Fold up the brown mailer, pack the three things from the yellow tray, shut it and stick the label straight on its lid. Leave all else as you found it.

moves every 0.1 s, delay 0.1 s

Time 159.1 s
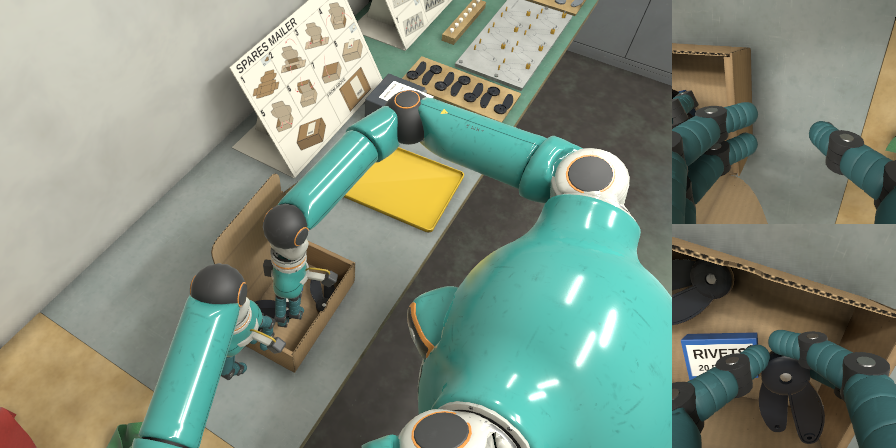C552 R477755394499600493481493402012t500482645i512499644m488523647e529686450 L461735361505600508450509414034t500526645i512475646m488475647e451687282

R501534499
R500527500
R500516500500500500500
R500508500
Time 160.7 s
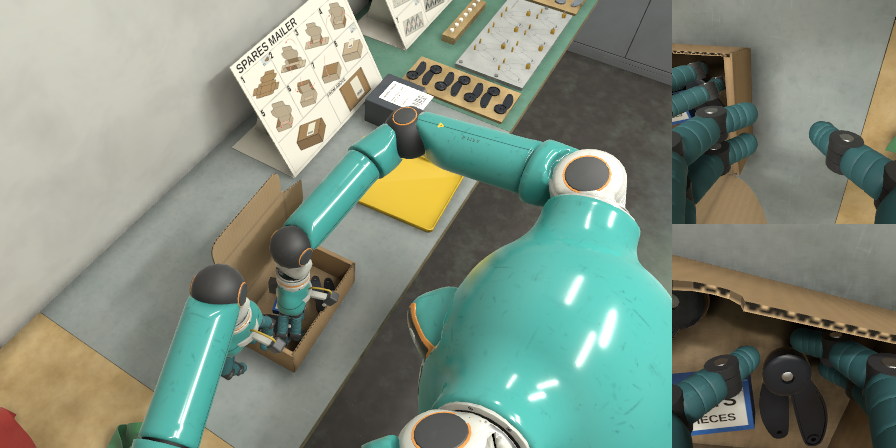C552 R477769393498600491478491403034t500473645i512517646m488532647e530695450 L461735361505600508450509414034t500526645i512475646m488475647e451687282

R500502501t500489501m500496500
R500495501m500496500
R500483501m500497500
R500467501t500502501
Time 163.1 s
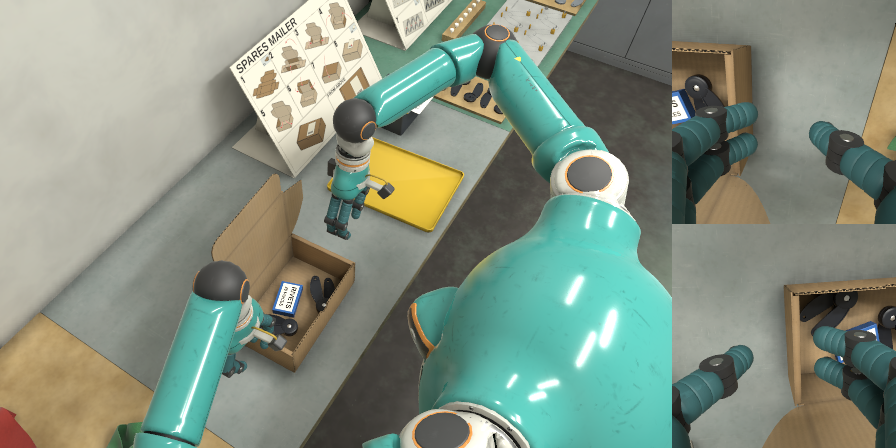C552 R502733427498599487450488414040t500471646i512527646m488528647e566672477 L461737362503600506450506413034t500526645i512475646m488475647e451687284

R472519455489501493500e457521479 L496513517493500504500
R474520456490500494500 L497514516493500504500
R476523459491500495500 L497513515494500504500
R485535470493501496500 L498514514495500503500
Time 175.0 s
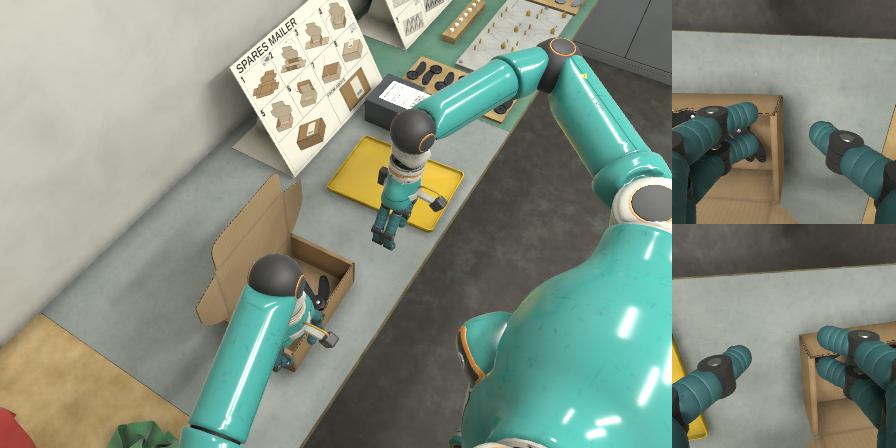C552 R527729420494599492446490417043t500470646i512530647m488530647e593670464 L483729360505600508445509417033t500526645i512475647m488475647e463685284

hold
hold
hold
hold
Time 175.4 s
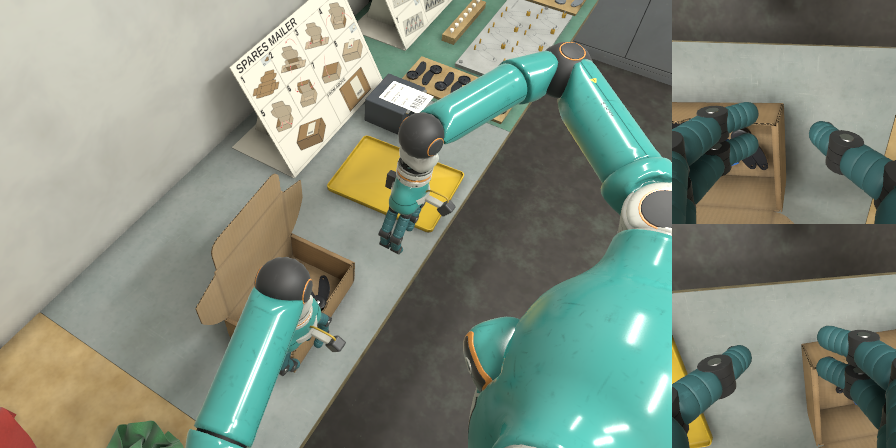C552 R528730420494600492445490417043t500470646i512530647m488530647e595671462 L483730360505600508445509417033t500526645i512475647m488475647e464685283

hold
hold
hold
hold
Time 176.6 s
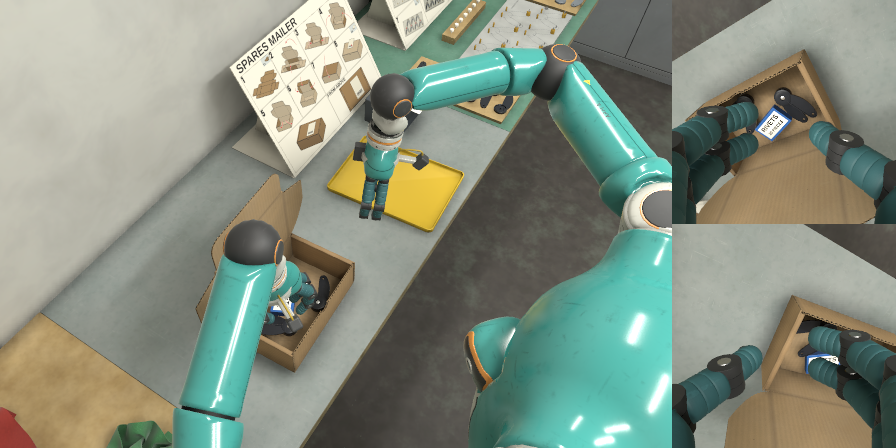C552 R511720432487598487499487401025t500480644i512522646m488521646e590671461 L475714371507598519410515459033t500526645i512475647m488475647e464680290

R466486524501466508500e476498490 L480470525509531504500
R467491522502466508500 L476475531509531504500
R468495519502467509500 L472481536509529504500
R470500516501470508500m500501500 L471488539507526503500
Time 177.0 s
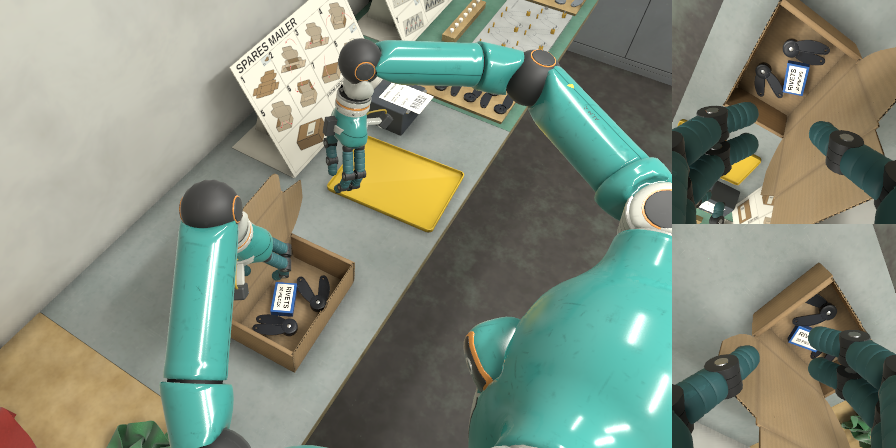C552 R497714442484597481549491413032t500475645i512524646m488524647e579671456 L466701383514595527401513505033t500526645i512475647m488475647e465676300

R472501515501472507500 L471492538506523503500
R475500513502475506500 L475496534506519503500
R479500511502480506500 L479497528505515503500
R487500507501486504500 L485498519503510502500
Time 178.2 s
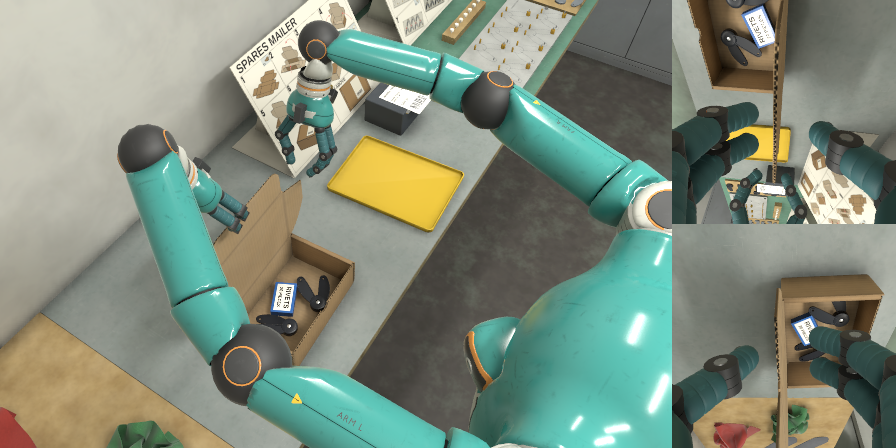C552 R482713450484595473587501451033t500474645i512524646m488525647e561672444 L451697404521593531413504549031t500525645i512476647m488476647e473670325

R499500500 L501521499501500501500t500496500i500506500m500505500
L502517499t500496500i500506500m500505500
L501512499t500496500i500506500m500505500
L500506499t500496500i500506500m500505500
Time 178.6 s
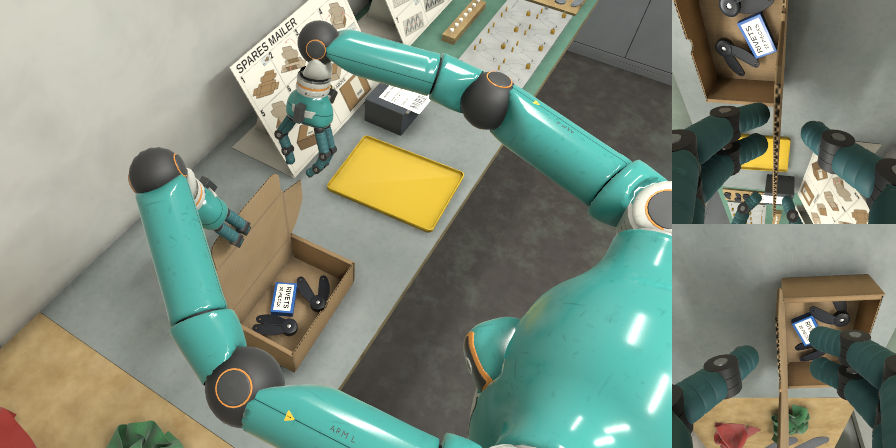C552 R481714450484595473587501451033t500474645i512524646m488525647e561672444 L451706403521593531413503549019t500519645i512484647m488483647e471676322

Lt500496501i500506500m500505500
Lt500496501i500506500m500506500
L500501500501500501500t500495500i500506500m500506500
L501501499504500507500t500494500i500506500m500506500e493502484
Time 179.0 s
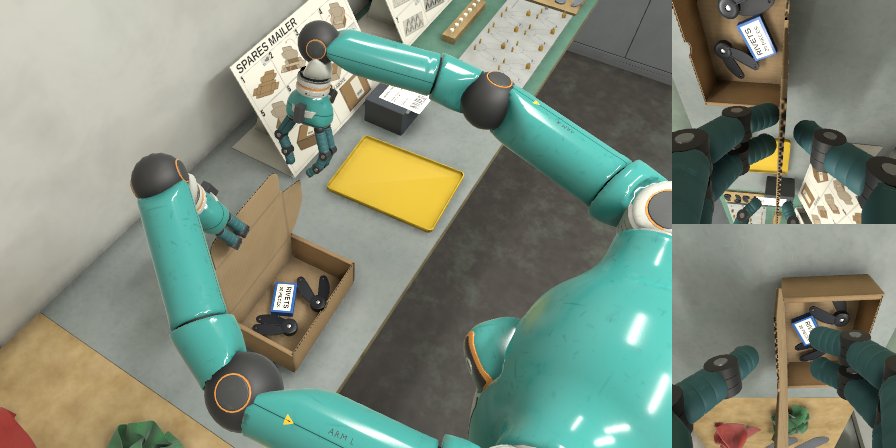C552 R481714450484595473587501451033t500474645i512524646m488525647e561672444 L451707403521593531413503549008t500514646i512490647m488489647e471677321

L502501498507500513500t500494499m500506499
L505500497509500516500t500499499i500502499m500501499
L507501496509500516500t500490495i500510495m500507497
L507502496509500516500t500481489i500517491m500513493
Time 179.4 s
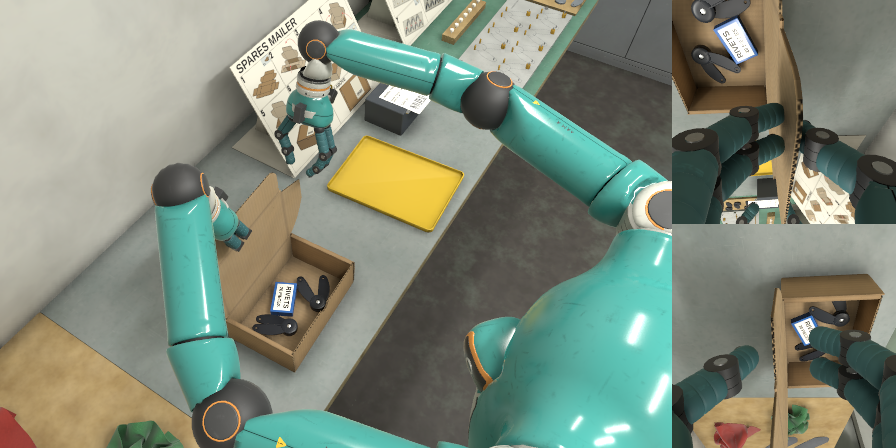C552 R481714450484595473587501451033t500474645i512524646m488525647e561672444 L452708403505592539414484549001t500511646i512493648m488494647e467680312

L507502496510500516500t500475486i500521489m500517491
L508502496510500516500t500475486
L508502495509500516500
L507503495509500516500
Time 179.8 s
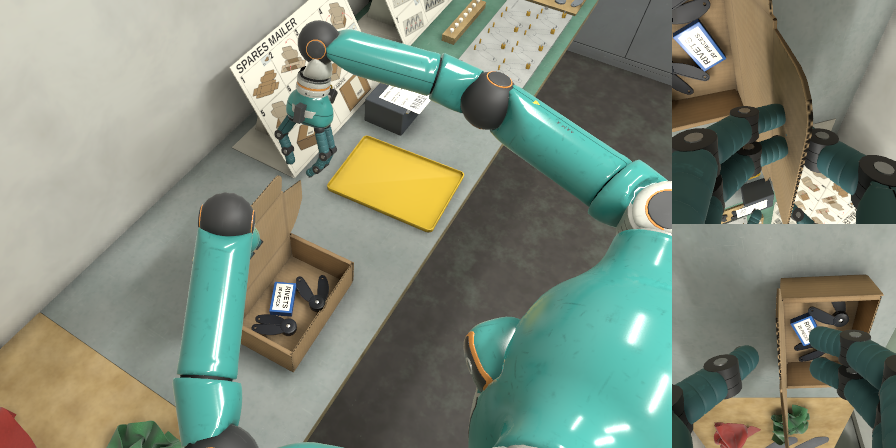C552 R481714450484595473587501451033t500474645i512524646m488525647e561672444 L455709401484584552421458544000t500510645i512494647m488497645e465684300

L507504496510500516500
L507506496510500516500
L507507496509500517500
L506508496509500517500
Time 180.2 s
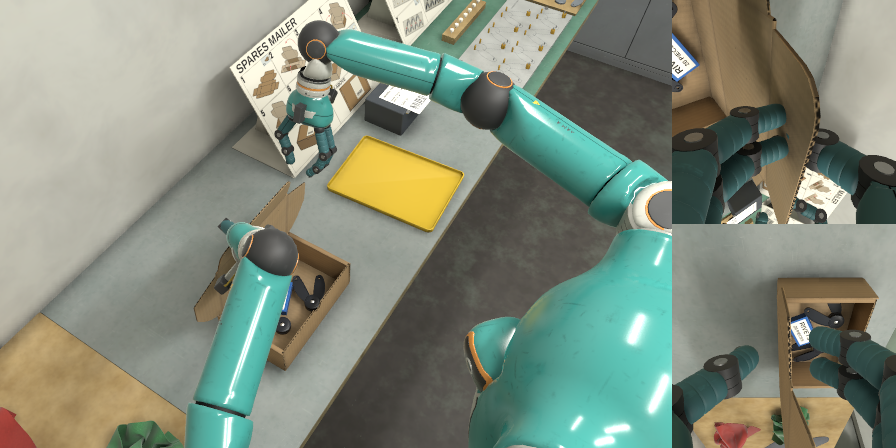C552 R481714450484595473587501451033t500474645i512524646m488525647e561672444 L458710399465570562434435537000t500511645i512494647m488497645e464688292

L505509497509500517500m500514493
L504510497509500516500
L504511498509500516500
L503512498509500517500
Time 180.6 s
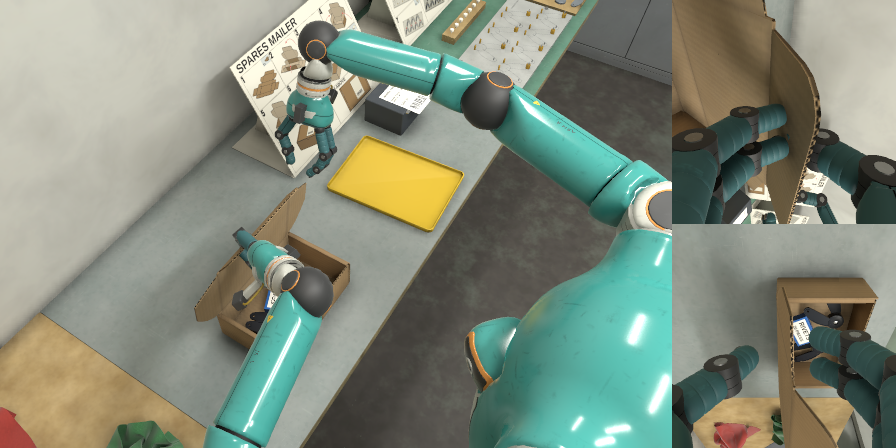C552 R481714450484595473587501451033t500474645i512524646m488525647e561672444 L460712398451551571452416527000t500511646i512494647m488497645e465695287

L503513498509499517500
L502514499509499516500
L501515499508499516500
L500515499508499517500
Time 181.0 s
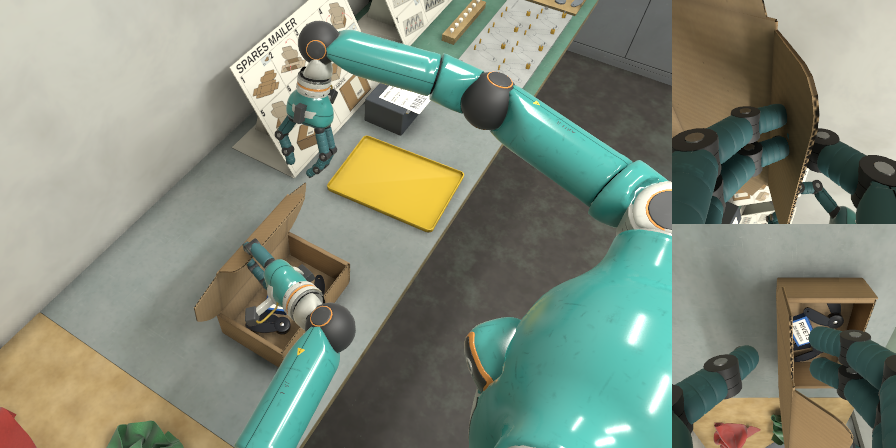C552 R482714450484595473587501451033t500474645i512524646m488525647e561672444 L462715397441527577474404514000t500511646i512495646m488497645e468706283

L499515500508499517500
L498516500508499516500
L497516500509499516500t500475485i500519490m500512494
L497516500509499516500
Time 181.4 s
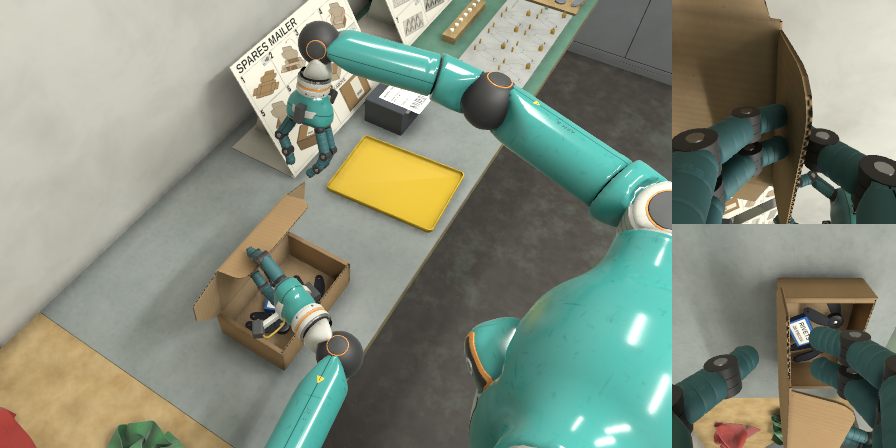C552 R481714450484595473587501451033t500474645i512524646m488525647e561672444 L462718397438501578498400501000t500511645i512495646m488497645e473717281

L497515501508499515500
L497510501504499510500
L497507500
Lt500476486m500514493
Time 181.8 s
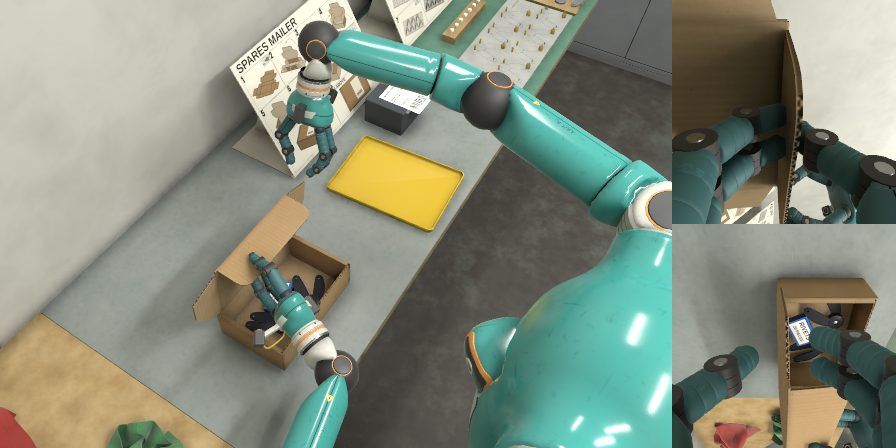C552 R481714450484595473587501451033t500474645i512524646m488525647e561672444 L462722397440480578519402489000t500510645i512495647m488496645e478726280

hold
L497503500499499499500t500481490i500515493m500511495
L497500500498499496500t500493498i500505498m500504499
L498496500495499492500t500501500i500499500m500499500
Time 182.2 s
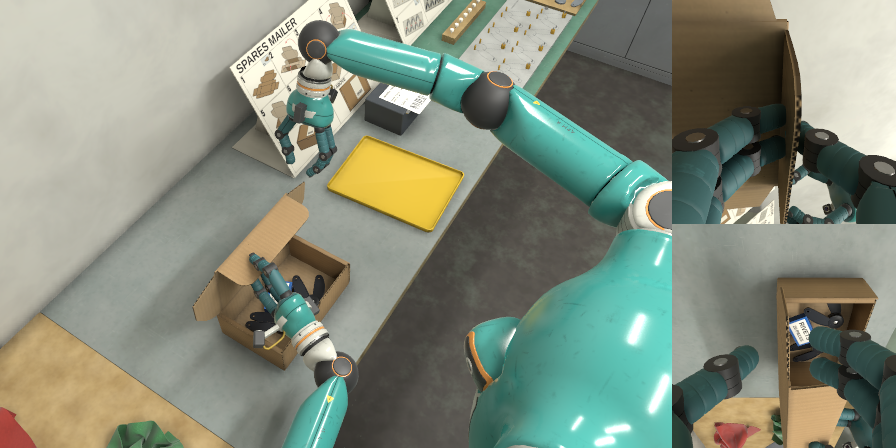C552 R481714450484595473587501451033t500474645i512524646m488525647e561672444 L462722397440480578519402489000t500510645i512495647m488496645e478726280

L498491500491499485500t500502500i500498500m500498500e487479503
L498488500488499479500t500502499i500497500m500497500e483469505
L498488501486500476500t500502499i500495500m500495500
L498488502486500475500t500511499i500485500m500486501
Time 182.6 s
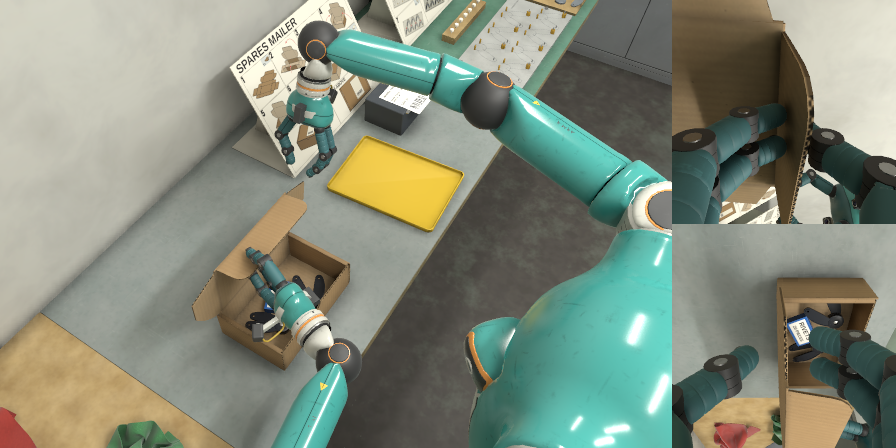C552 R481714450484595473587501451033t500474645i512524646m488525647e561672444 L462719397438501578499400500004t500514646i512493647m488494645e473718281

L497489502486500475500t500516499i500484500m500483501
L497487503485501475500t500515499
L499483501485501474500t500505500
L504479499485500474500t500497500
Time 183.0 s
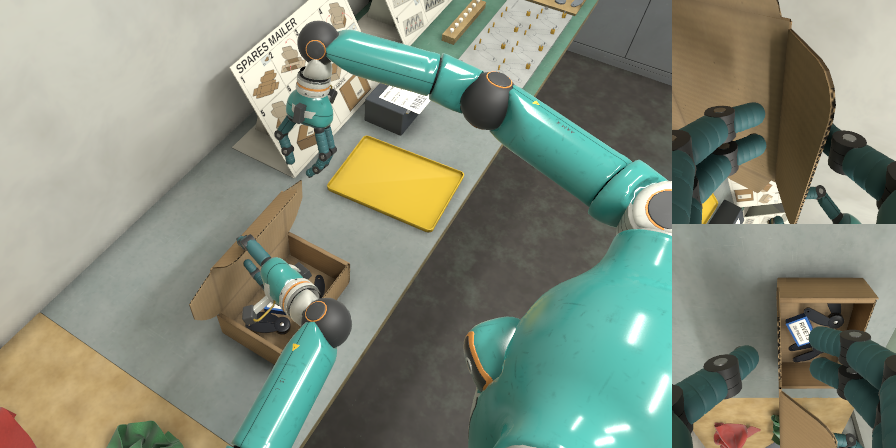C552 R481714450484595473587501451033t500474645i512524646m488525647e561672444 L461714398445539574464409520034t500529645i512478647m488479646e467701285

L507476494485500474500t500495501m500498500
L506475489484500473500
L490484481483500474500
L473495475483500475500
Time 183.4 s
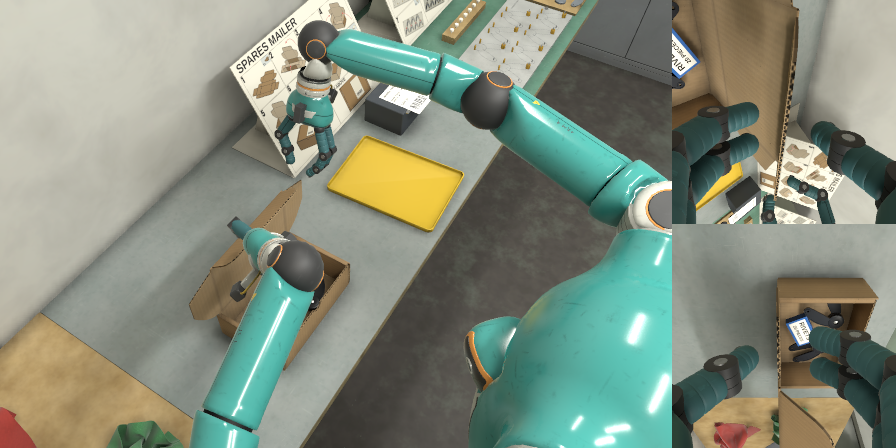C552 R481714450484595473587501451033t500474645i512524646m488525647e561671444 L463705395465571561433435537034t500526646i512476647m488475646e464684289

L461503471483500476500
L456506471483499476500
L458510473485499478500
L462513476486499480500
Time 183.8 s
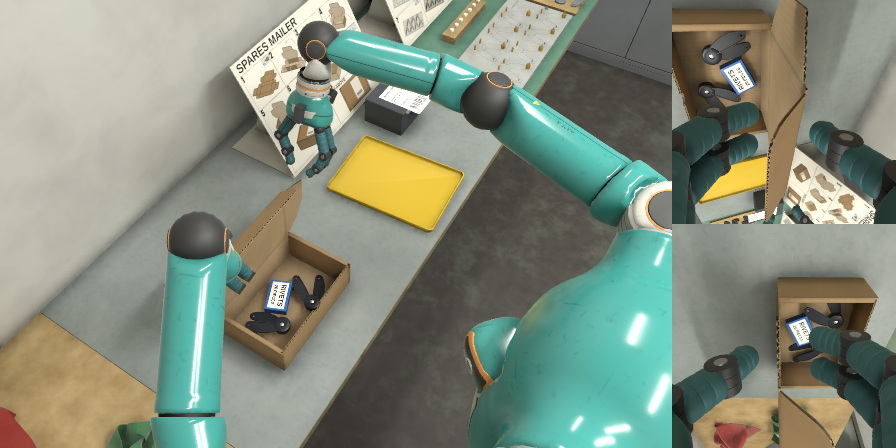C552 R481714450484595473587501451033t500474645i512524646m488525647e561672444 L449704382495591541416474548033t500526646i512476647m488475646e464678290

L474518484490499486500
L490523495495500494500
L499519501
L500508502
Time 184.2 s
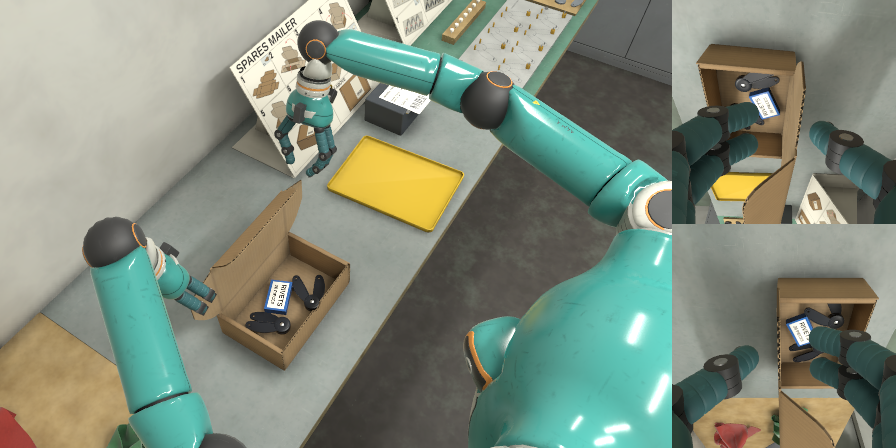C552 R481714450484595473587501451033t500474645i512524646m488525647e561671444 L438711375515595528413499549033t500526646i512476647m488475646e464679297

hold
hold
L500501500
hold
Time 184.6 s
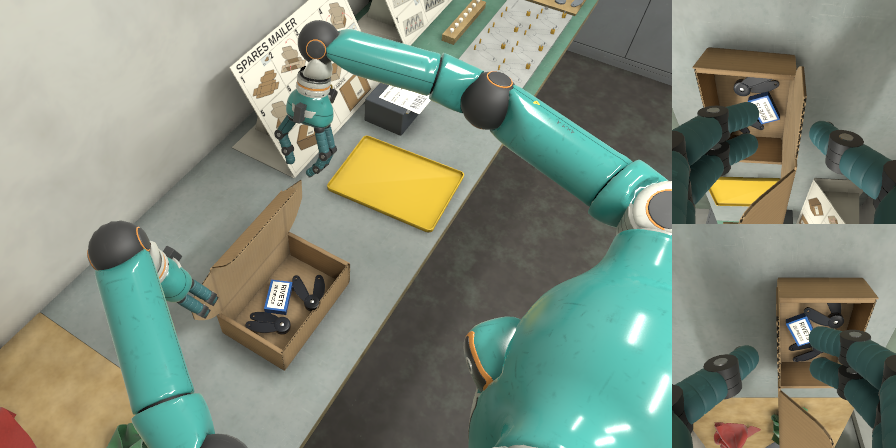C552 R481714450484595473587501451033t500474645i512524646m488525647e561671444 L438713376514595528413499549033t500526646i512476647m488475646e464680297

R500503499500501500500t500504500i500495500m500495500 L498503501t500494500i500506500m500505500
R498511496500505501500 L494509506500501501500
R495519494501507501500t500504500i500495500m500495500 L492517511500502501500t500494500i500506500m500505500
R494523494501505501500t500504500i500495500m500495500 L495522512t500494500i500506500m500505500
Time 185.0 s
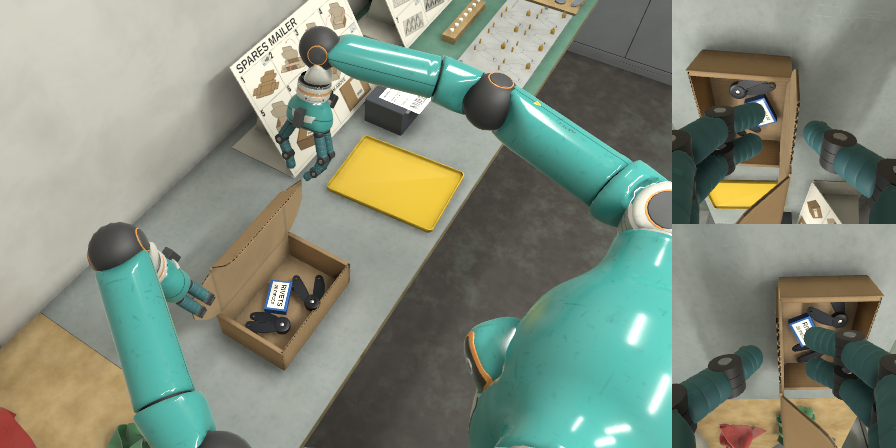C552 R481717449482595474585502447026t500478645i512520646m488521647e562673445 L437716377514595527414498550024t500521646i512480647m488479646e465680298

R495523494500503501500t500504500i500495500m500495500 L498524509t500494500i500506500m500505500
R496523494t500504500i500495500m500495500e500509501 L502524507t500494500i500506500m500505500
R496522494500500500500t500504501i500495500m500495500 L503523507t500494500i500506500m500505500
R496517495t500504501i500495500m500495500 L503519506t500494500i500506500m500505500
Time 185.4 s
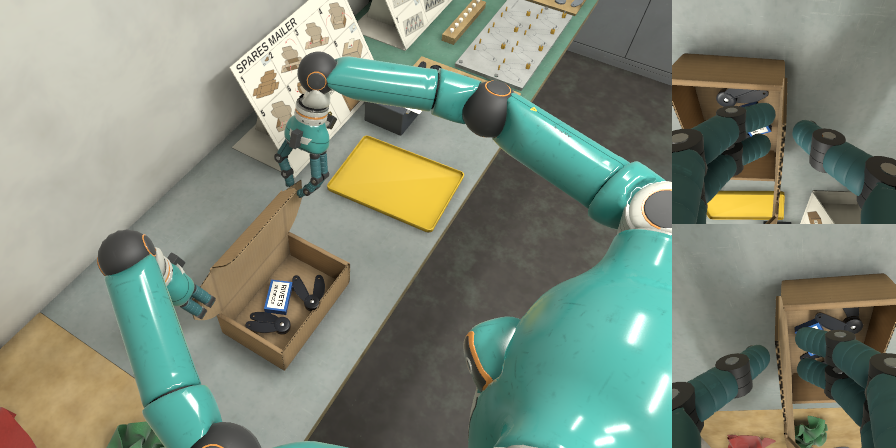C552 R478727447480595476583503444016t500482645i512515647m488515647e563678446 L436726381514595527414498551011t500514646i512487647m488484647e465685302

R497512497t500504500i500495500m500495500 L502512504t500494500i500506500m500505500
R499505499t500506500i500495500m500495500 L501506501t500494500i500506500m500505500
Rt500506500i500495500m500495500 L501502500500501500500t500499500i500502499m500505500
Rt500505500i500495500m500495500 Lm500505500
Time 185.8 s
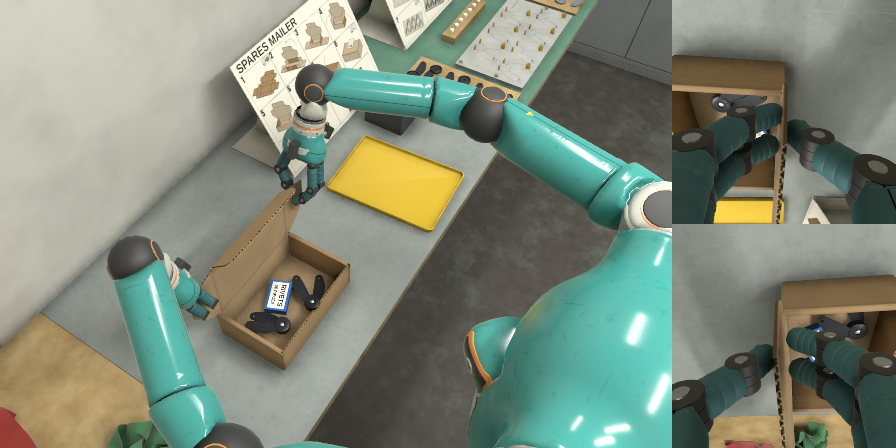C552 R478731446481595476583503444004t500488646i512509647m488510647e562680445 L437731383514595527414498551000t500508646i512492648m488490647e466688303

R500501500500502500500t500506500i500496500m500495500 L500501500500498500500t500495498i500505498m500502499
R499501500499508499500t500507497i500495498m500495498 L499501500500491499500t500485493i500512495m500507496
R500501500499515498500t500516491i500489494m500489494 L500500500500484499500t500477487i500518492m500514492
R503501497499521499500t500523485i500482490m500481489 L503500499500478499500t500474484i500521490m500519490
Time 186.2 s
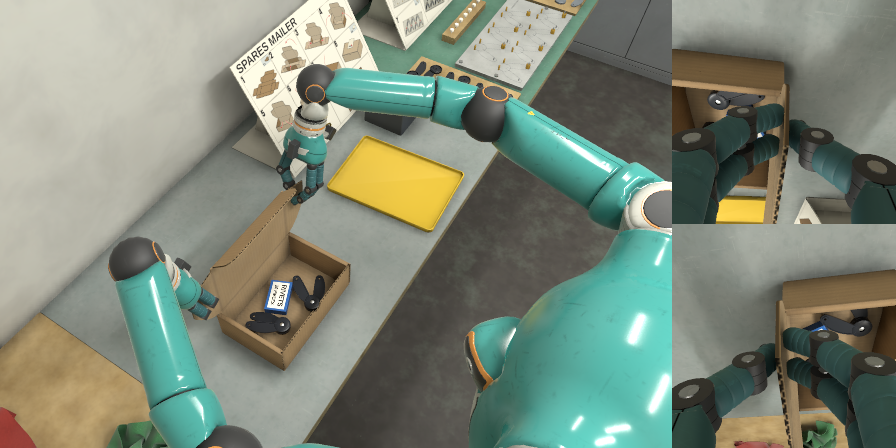C552 R477731446480595477578501437000t500491646i512506647m488508647e562681446 L437731383512595528410499544000t500507646i512493647m488491646e466688302

R505500495500525500500t500523485m500480489 L507499497500475499500t500475485
R507499494500526500500t500523486i500483491 L509499497500474500500i500519490
R507499493500526501500m500480490 L509499498500474500500e498498484
R506501491500526502500e515495510 L510500498501474500500i500518491
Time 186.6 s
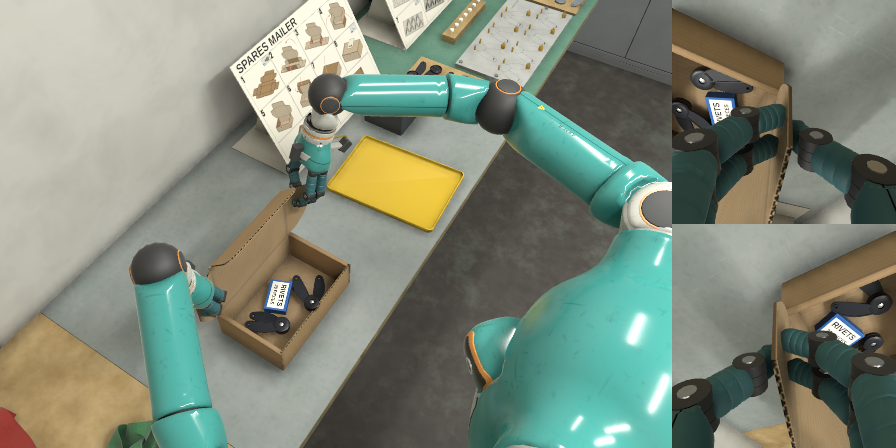C552 R480731444473595485551501414000t500492645i512505646m488508646e569681451 L440731382502595531400499509000t500507645i512494646m488491646e465690296

R506502490500526502500i500484492 L512501498502474501500
R506500489500526502500 L512500499502474502500
R505502489500526502500 L512502501502474501500
R503501489500526502500 L511501502502474501500
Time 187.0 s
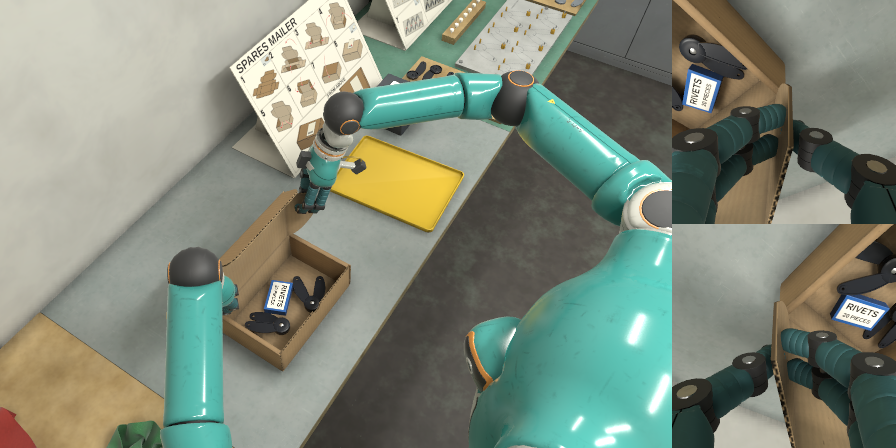C552 R482731440466594498515503401000t500492645i512505646m488508646e575679454 L444731381488594531404497471000t500507645i512495646m488491646e465689291

R502502489499526503500 L511501502502474501500
R503503488500526504500 L512502503503474501500
R503503488500526504500 L512502503504474502500
R502504487500526505500e492498496 L512503503505474502500
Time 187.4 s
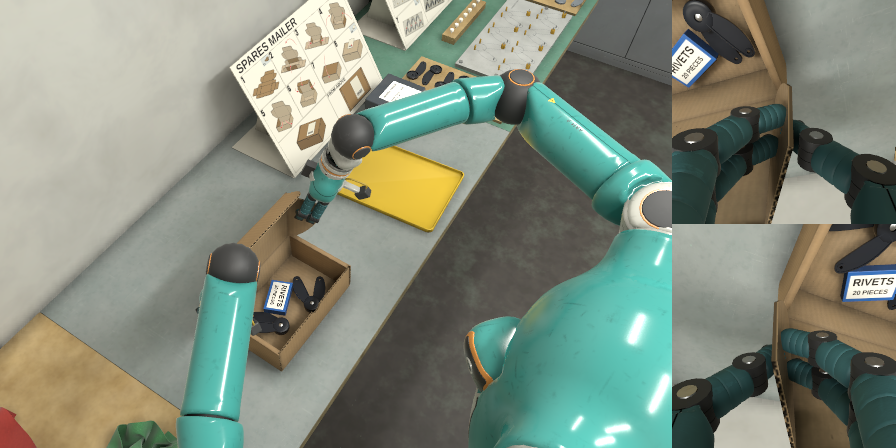C552 R483732435463592511477503403000t500492645i512505646m488507646e575679454 L449732382474592528422497437000t500507645i512494646m488491646e465690292

R501504488500526505500 L511502505505474502500
R500504489500524505500 L510502505505475502500
R499504489499523506500 L509502505506477503500
R501505489500520508500 L509504504507480504500
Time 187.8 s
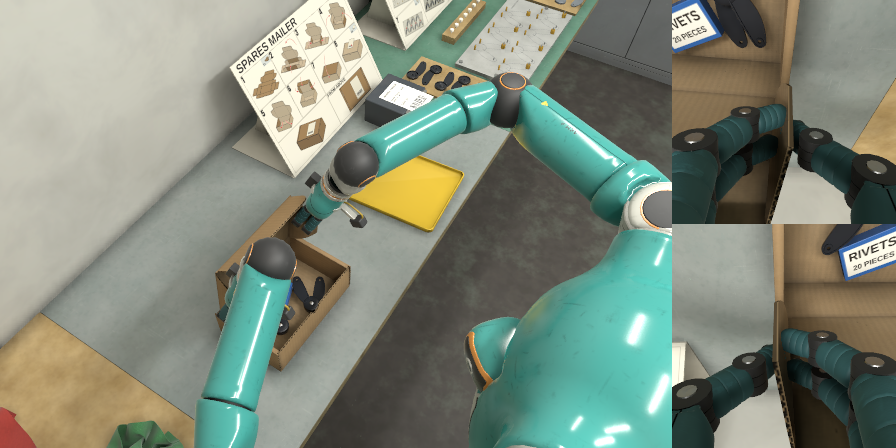C552 R483733431462589525444500417000t500492645i512505646m488507646e571679452 L453733384461589523450501413000t500507645i512494646m488491646e465693297

R503507490502515509500 L510506501507485506500
R507510491505507511500 L511508498508493510500
R510513492508501513500 L511511494508498513500
R512516493510500514500 L511513493509500515500
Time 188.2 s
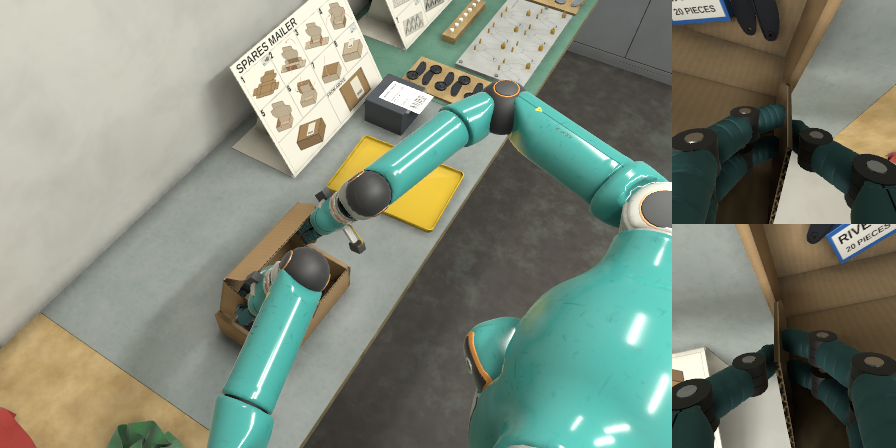C552 R485735427454581537431493428000t500492645i512505646m488507646e570682451 L457736384447581525465506407000t500507645i512494647m488491646e467698299

R511517494510500515500 L510514493510500515500
R510518494510500515500t500523487m500479489 L510514494510500515500
R510519495509500515500 L510515495510500516500
R509519495509500515500e503524497 L509515495510500516500
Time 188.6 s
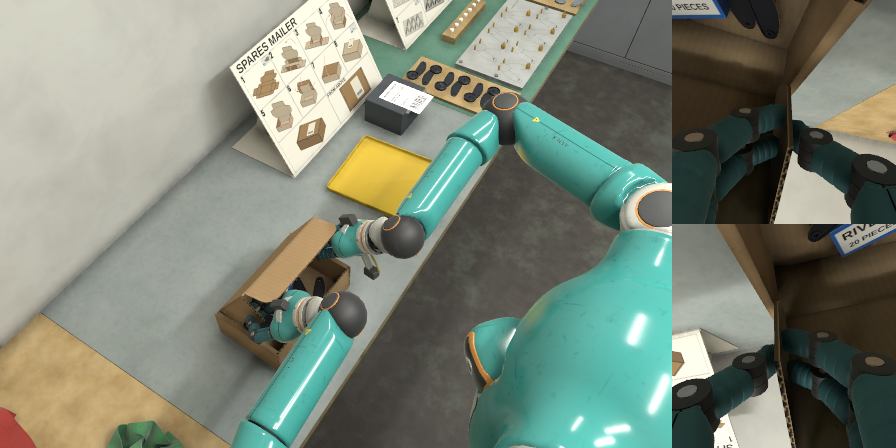C552 R489741424437562547433489426000t500492645i512505646m488507646e573690453 L461742381431563536463512408000t500507645i512494647m488491646e468705294

R507520496510500515500e501526494 L508516495510500516500
R506521497510500515500e500529492 L506517496510500516500
R505520498509501515500e500529492 L505516497509500515500
R504518498508501513500e500525491 L504514498508500513500
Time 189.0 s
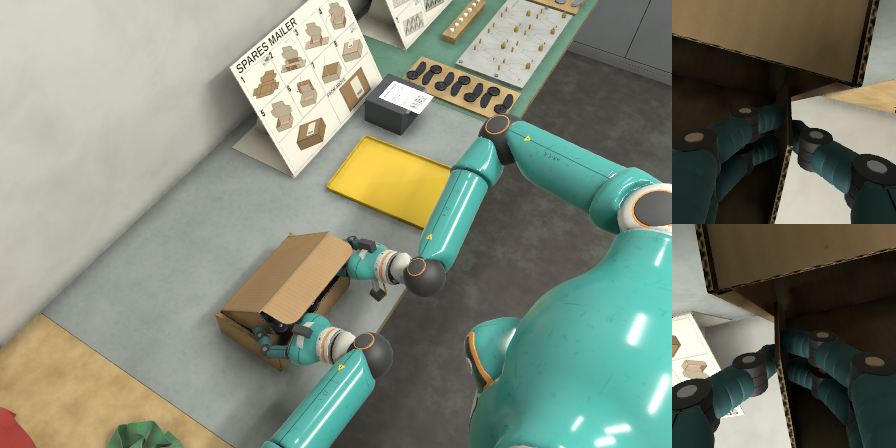C552 R492747423425538554437484424000t500492645i512505646m488507646e574700451 L464748379419539544459516410000t500507645i512494647m488491646e472715291

R503514499506500509500 L503510499506500510500
R501509500503500504500 L502505500503500506500m500520490
hold
L500500500
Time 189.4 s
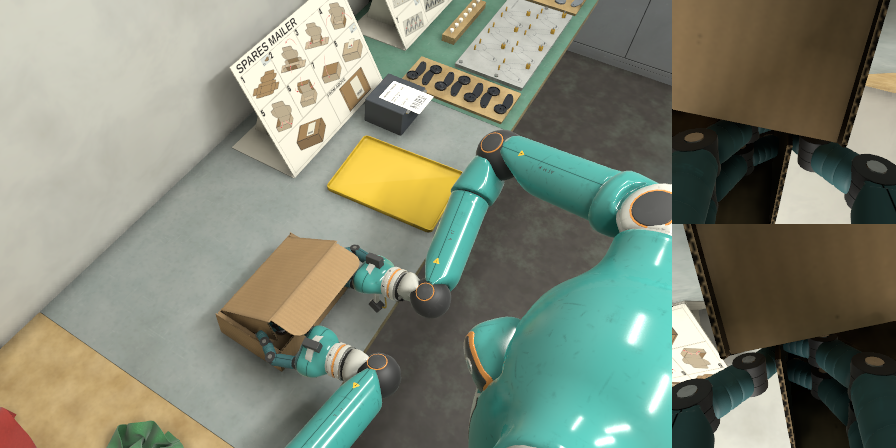C552 R493751422421525557439482423000t500492645i512505646m488507646e574708448 L465752379415525546457517411000t500507645i512494647m488491646e475721291

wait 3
L499499500
hold
hold
Rt500521489i500485493m500481491 Lt500477487i500516493m500518491
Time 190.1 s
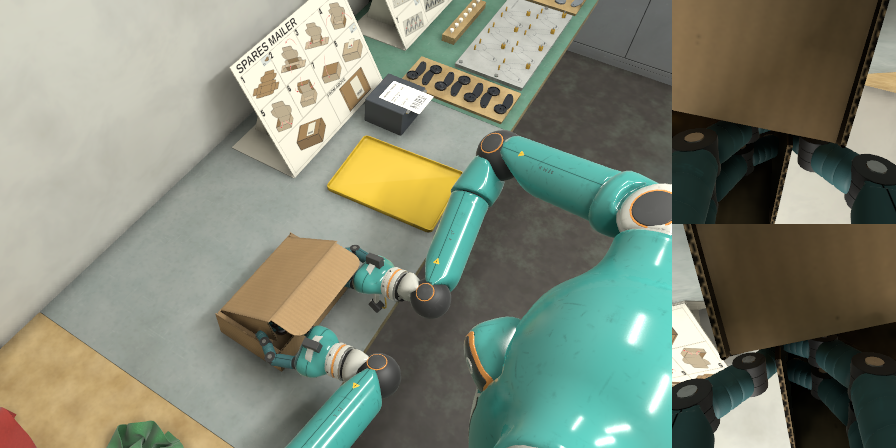C552 R493751422421525557439482423000t500492645i512505646m488507646e574708448 L465751379415526546457517411000t500507645i512494647m488491646e475721291

Rt500510495i500493497m500491496 Lt500489495i500507497m500508497
Rt500499500i500501500m500501500 Lt500501500i500499500m500499500
Rt500498500i500502500m500502500 Lt500502500i500498500m500498500
Rt500498500i500503500m500503500 Lt500502500i500497500m500497500
Rt500497500i500504500m500503500 Lt500502499i500496500m500496500
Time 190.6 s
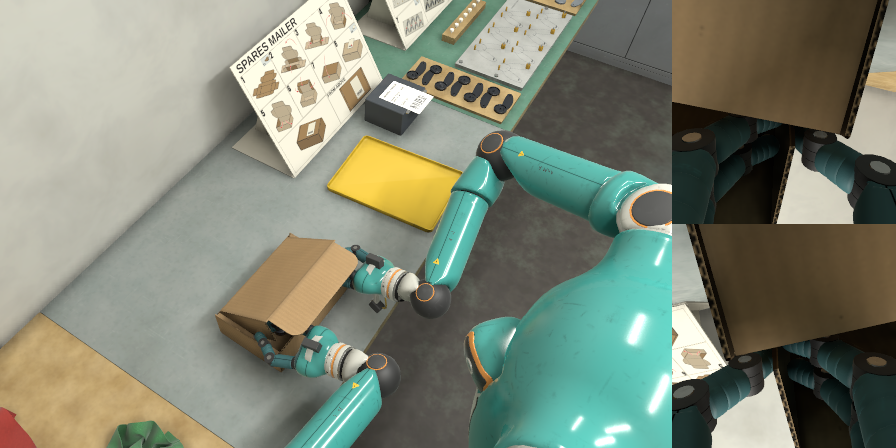C552 R493751422422525557439482423002t500489646i512506646m488509647e574708448 L464751379415525546457517411002t500510646i512493647m488490646e475721291

Rt500491500i500511501m500509500 Lt500509499i500490500m500491500
Rt500481499i500519500m500517500 Lt500513498i500488499m500490500
Rt500475499i500522500m500522500 Lt500513499i500491500m500494501
Rt500484500i500518500m500517500 Lt500506499m500497500
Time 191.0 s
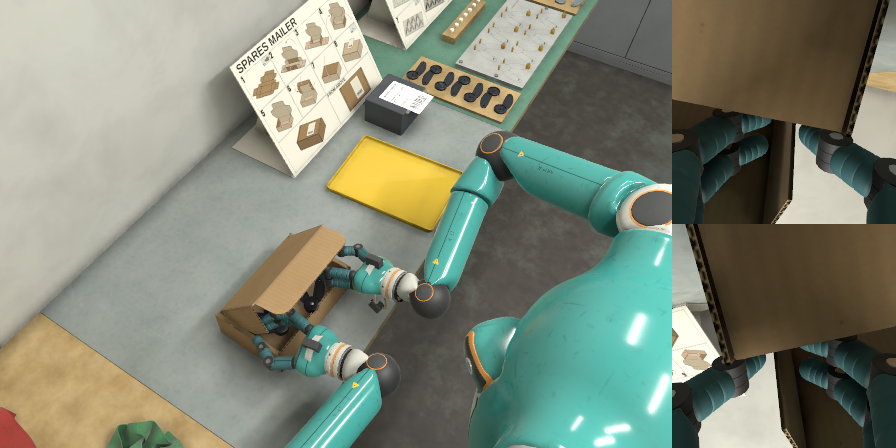C552 R493752422422526557438482423029t500475645i512520646m488521647e574708448 L465751379415526546457517411022t500521645i512483646m488481646e475721291

Rt500493500i500511500m500510500 Lt500500501i500498500
Lt500497501
Rm500502500
hold
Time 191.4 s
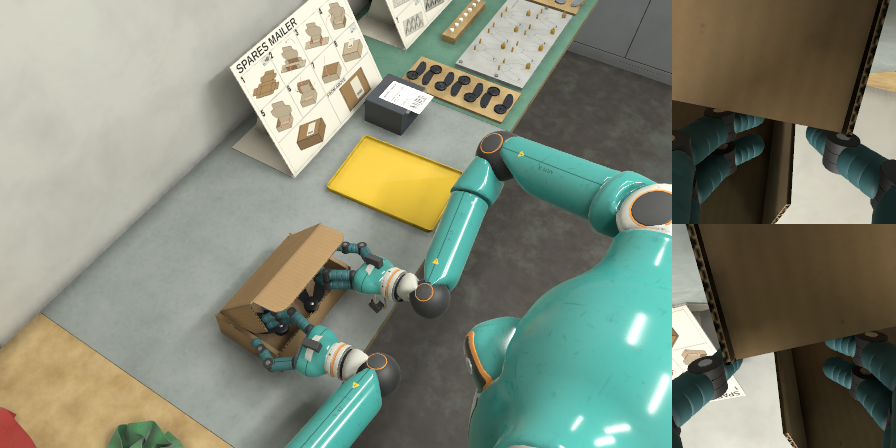C552 R493752422422526557438482423054t500464645i512534646m488534647e574708448 L465751379415526546457517411026t500523646i512480646m488479646e475721291

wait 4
R501500500 L501500500
R516496494 L512496493e500500501
R536490486 L527491482e501504499
R544489502 L521490471e499500486
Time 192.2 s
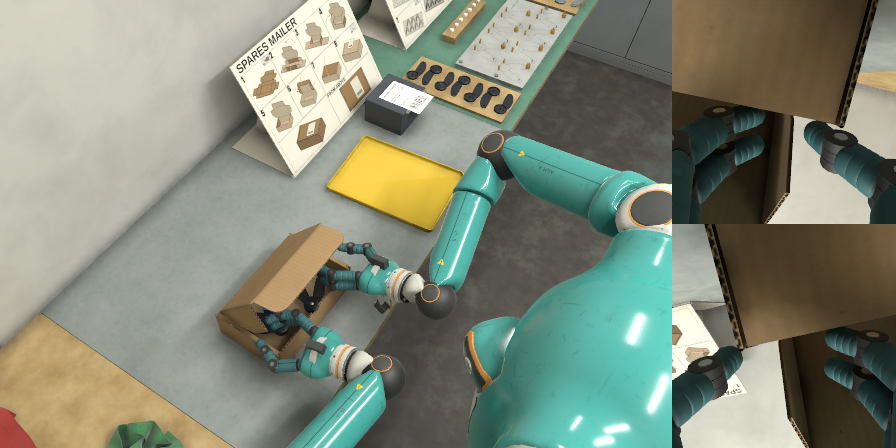C552 R497750420422526557438482423054t500464645i512535646m488535647e575708448 L468750377415526546457517411026t500522646i512479646m488479646e475721291

R539492530 L500493462e495491468
R523487542494506499500 L481494461501500499500e492478454
R507478535484514496500 L472498463501501496500e493469449
R493468523477519494500 L468498478501504488500
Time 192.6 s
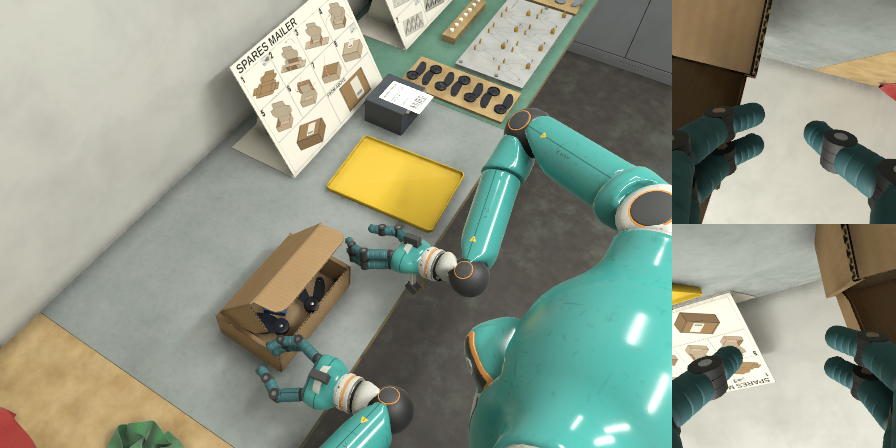C552 R511745432426531559434478428054t500464645i512535646m488535647e587703457 L467747361416527547457518412026t500522646i512479646m488479646e473717279

R486465514473521493500 L466500497501507479500
R483463511472523493500e483475498 L467499509501509474500
R482463510472523493500e480476496 L468499513502509472500
R481463508471523493500e479479494 L468499514502509472500
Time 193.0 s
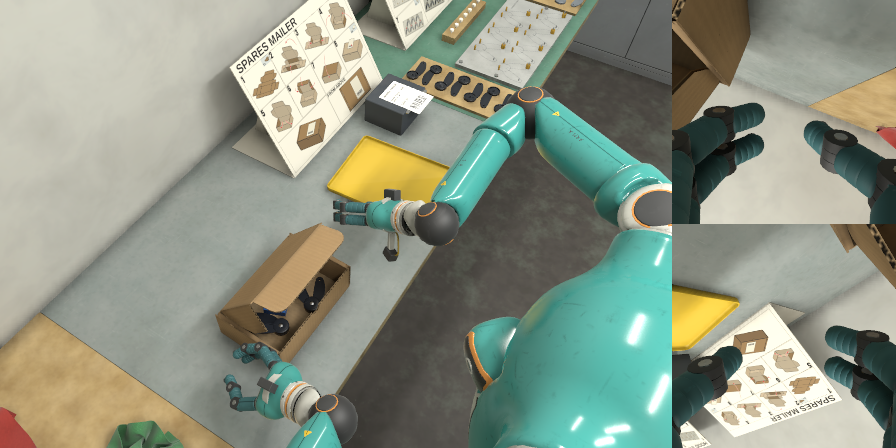C552 R506730438450561561414464465054t500464645i512535646m488535647e585691459 L453748360433550555456533416026t500522646i512479646m488479646e470698262

R481465505471523493500e478478492 L469500514502510472500
R482469498476519494500e477474490 L473499514502509476500
R485478489482514496500e479475489 L480500513502506482500e495476512
R487483484485511497500e481478488 L485503513501505486500
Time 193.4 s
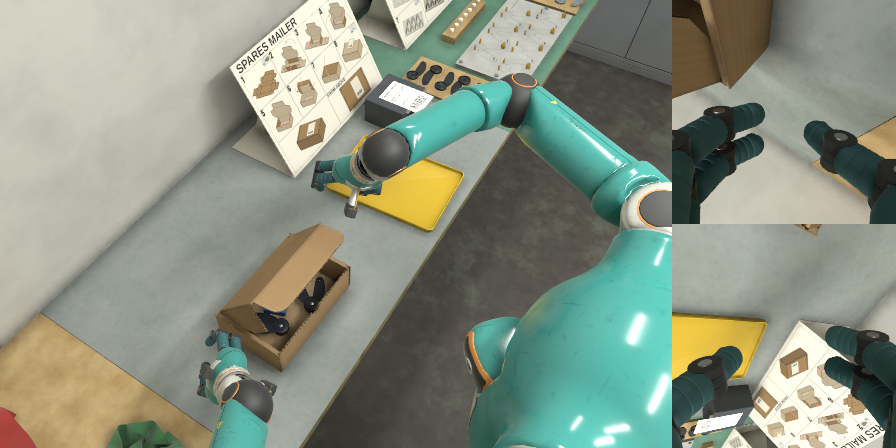C552 R498717438473585544406466507054t500464645i512535646m488535647e576681455 L441748366462567563463551423026t500522646i512479646m488479646e469682260

R487483484487510497500e482478487 L486504513501505487500
R487484484488510497500e483479487 L486505512500504487500e494486522
R487488484489509497500e484484488 L487506512500503488500e494495521
R488489484490508498500e486488488 L488505514501503490500e495507518
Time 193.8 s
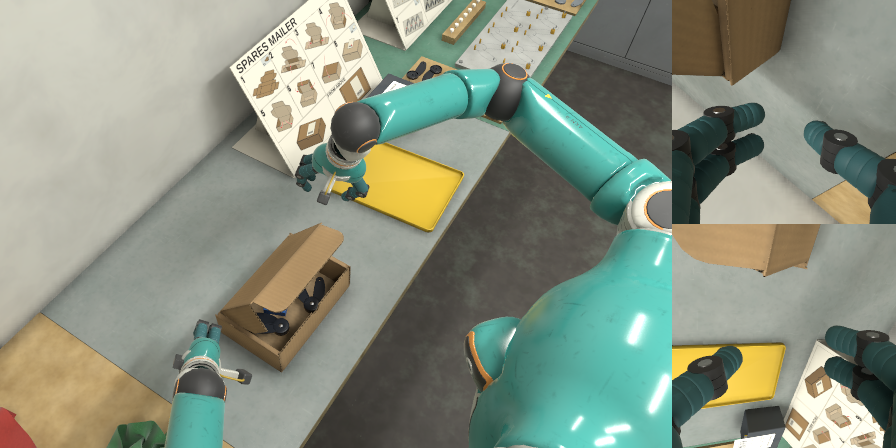C552 R493710431482594530408474528054t500464645i512535646m488535647e568672450 L435750371479572566469559425026t500522646i512479646m488479646e467675268

R489490484491507498500e487488487 L488506514501503490500e497519514
R488489484491507498500e488487487 L489506514501503490500
R486493481491507498500e485492485 L490508516501504489500
R480501470492506499500e478499478 L490512524501505486500
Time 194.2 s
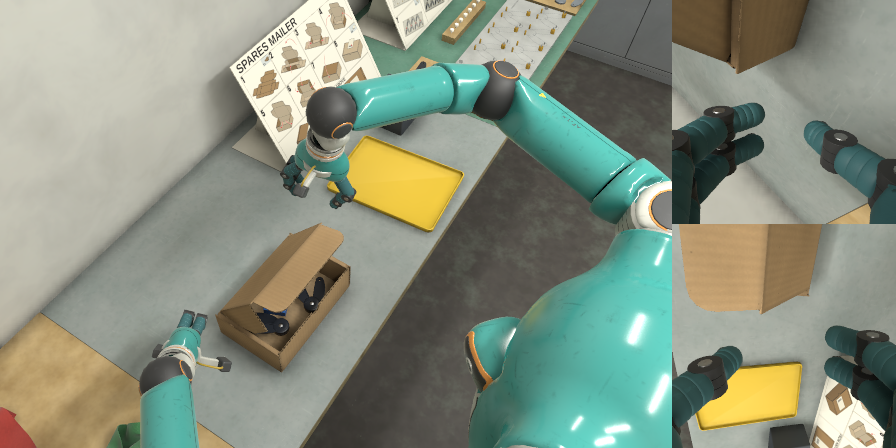C552 R488705423488598518411482541054t500464645i512535646m488535647e562666444 L431752378493573568475564428026t500522646i512479646m488479646e465681275

R474506459494505499500e472502470 L492513532501505484500
R471511452494505499500 L505514537501504487500
R470512451494505499500 L518514537501502492500
R475507458495504499500 L519508532501501496500
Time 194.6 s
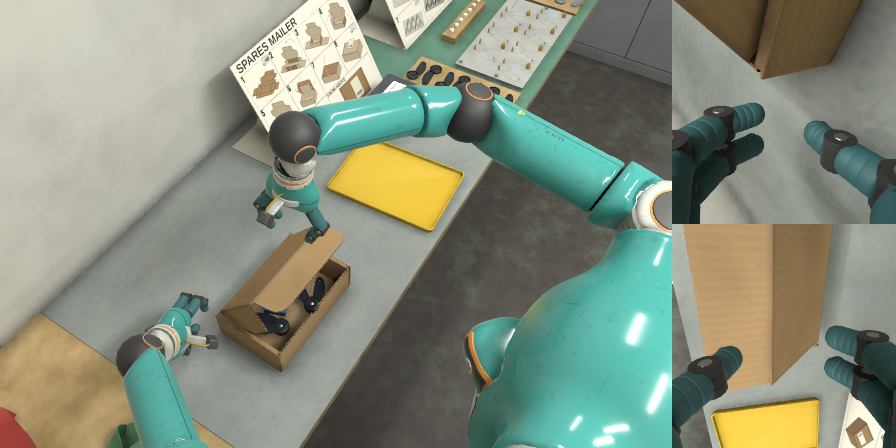C552 R477709405492599509414488550054t500464645i512535646m488535647e550667431 L431758392513572569483570430026t500522646i512479646m488479646e465695292

R482506468496503500500 L515507523500500498500
R490504483 L508504512
L503502504
hold
